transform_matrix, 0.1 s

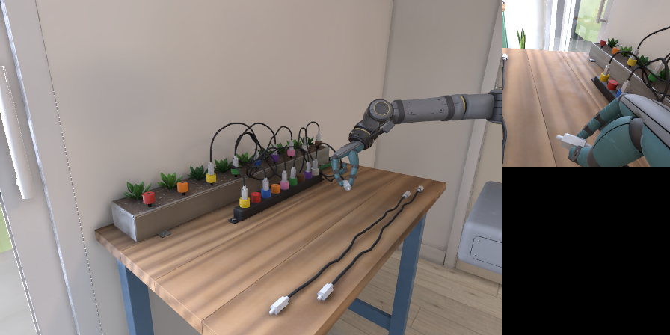R 441 78 85, -35 35 -87, 75 67 -3, 3, tips 12 29 104, 13 51 105, 6 38 52. Base. Camera 128 773 354, 65 -70 -30, -73 -68 -1
matrix: -0.569 0.746 -0.347 0.441 0.658 0.665 0.352 0.078 0.493 -0.028 -0.870 0.085; gripper: 0.003; thumb: 0.012 0.029 0.104; index: 0.013 0.051 0.105; middle: 0.006 0.038 0.052
base: 0.000 0.000 0.000

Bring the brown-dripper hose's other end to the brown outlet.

matrix: -0.681 0.695 -0.231 0.459 0.668 0.719 0.194 0.073 0.301 -0.022 -0.953 0.110; gripper: 0.000; thumb: 0.015 0.041 0.100; index: 0.015 0.040 0.101
